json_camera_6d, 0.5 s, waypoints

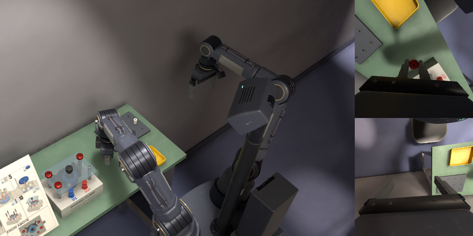R 100 -118 1869, -12 70 70, -73 42 -54, 110. L -271 160 1744, -12 70 70, 3 71 -70, 25. Base. Camera 1479, 12 -70 -71
{"right": {"position": [0.100, -0.118, 1.869], "rotation": [0.669, 0.582, -0.461, -0.733, 0.416, -0.539], "gripper": 0.110}, "left": {"position": [-0.271, 0.160, 1.744], "rotation": [0.992, 0.060, 0.110, 0.035, 0.711, -0.702], "gripper": 0.025}, "base": [0.000, 0.000, 0.000]}

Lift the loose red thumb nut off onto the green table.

{"right": {"position": [0.100, -0.118, 1.869], "rotation": [0.669, 0.582, -0.461, -0.733, 0.416, -0.538], "gripper": 0.110}, "left": {"position": [-0.281, 0.215, 1.800], "rotation": [0.710, 0.559, -0.429, -0.694, 0.447, -0.565], "gripper": 0.000}, "base": [0.000, 0.000, 0.000]}
